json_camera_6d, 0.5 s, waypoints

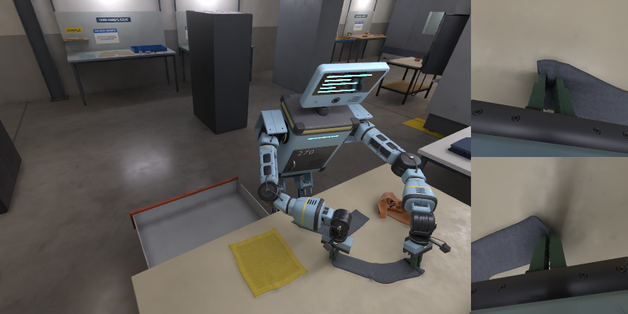R 421 427 1055, 5 86 50, -83 -24 50, 4. L 751 452 1024, 10 95 30, -92 20 -35, 14. Base. Camera 1756, 2 -84 -54
{"right": {"position": [0.421, 0.427, 1.055], "rotation": [-0.554, 0.444, -0.704, -0.831, -0.244, 0.500], "gripper": 0.004}, "left": {"position": [0.751, 0.452, 1.024], "rotation": [0.391, 0.239, -0.889, -0.915, 0.202, -0.349], "gripper": 0.014}, "base": [0.000, 0.000, 0.000]}

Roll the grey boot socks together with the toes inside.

{"right": {"position": [0.427, 0.397, 1.033], "rotation": [-0.559, 0.447, -0.698, -0.829, -0.302, 0.470], "gripper": 0.000}, "left": {"position": [0.732, 0.423, 1.014], "rotation": [0.402, 0.267, -0.876, -0.912, 0.202, -0.357], "gripper": 0.007}, "base": [0.000, 0.000, 0.000]}
